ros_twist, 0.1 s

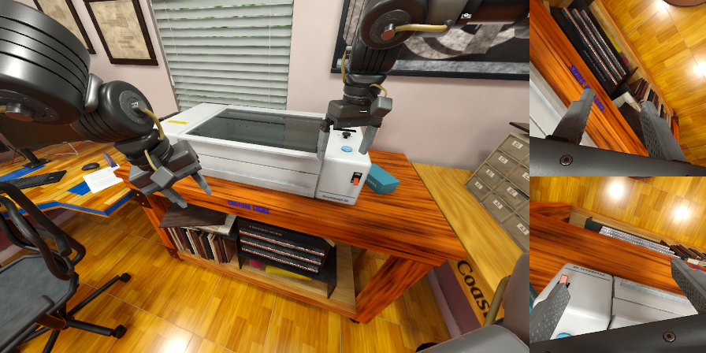R 471 -304 1270, 0 0 -100, 0 100 0, 110. L 458 66 1213, 15 -29 -95, -15 94 -31, 51. Camera 135 -20 1488, 78 -19 -60, -24 -97 0

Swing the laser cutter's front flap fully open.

right_twist: {linear: {x: 0.000, y: 0.000, z: 0.000}, angular: {x: 0.00, y: 0.00, z: 0.00}}
right_gripper: {position: 0.110}
left_twist: {linear: {x: 0.182, y: -0.050, z: -0.118}, angular: {x: -0.56, y: -0.33, z: 0.33}}
left_gripper: {position: 0.035}
